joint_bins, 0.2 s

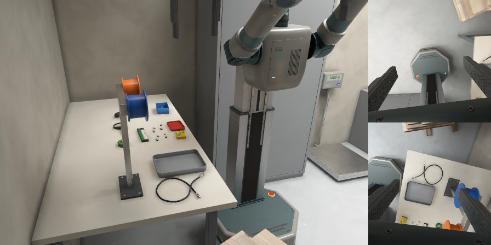R joints 126 1 70 81 55 111 85, 417 -590 646, 0 0 -100, 0 -100 0, 114. L joints 143 0 -107 63 144 -102 60, 519 -65 682, 0 0 -100, 0 -100 0, 128. Torso joints 795. Camera 1245 -935 755, -86 32 -41, 35 94 -1

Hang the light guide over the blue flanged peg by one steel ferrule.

128 121 147 150 124 104 124 205 128 128 128 129 128 129 128 255 129
